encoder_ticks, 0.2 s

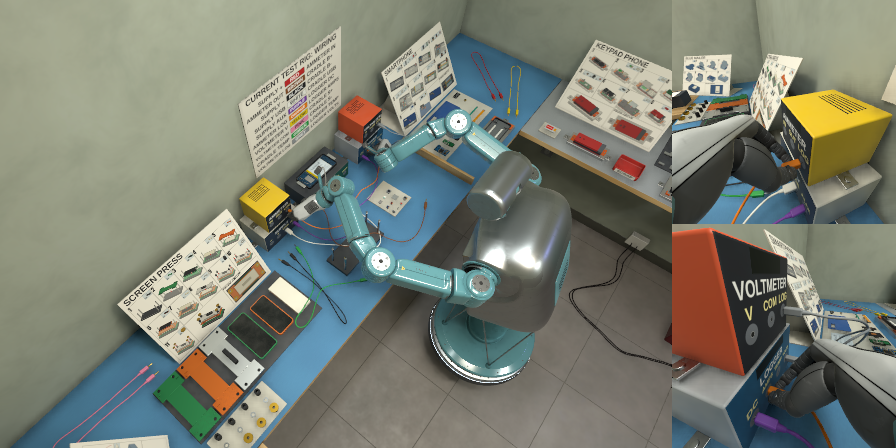R joints 131 13 -123 79 -109 95 -4, 721 -209 42, 63 -11 -77, -17 -99 0, 0, tips 17 36 124, 16 56 126, 7 45 62. L joints 120 24 -84 66 -137 93 -51, 796 253 144, 60 -10 -79, -17 -99 0, 0, tips 14 -39 123, 16 -59 125, 6 -44 64. Torso joints 89. Base. Camera 222 945 1474, 27 -46 -85, -87 -49 -1
3542,2196,654,2945,804,3125,2002,0,17,36,124,16,56,126,7,45,62,3410,2318,1092,2796,488,3105,1470,0,14,-39,123,16,-59,125,6,-44,64,89,0,0,2048

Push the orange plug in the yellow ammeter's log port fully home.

3535,2191,652,2925,798,3115,1994,0,23,63,112,23,25,109,7,44,63,3408,2293,1089,2750,485,3082,1459,0,18,-62,113,21,-33,113,6,-45,62,89,0,0,2048
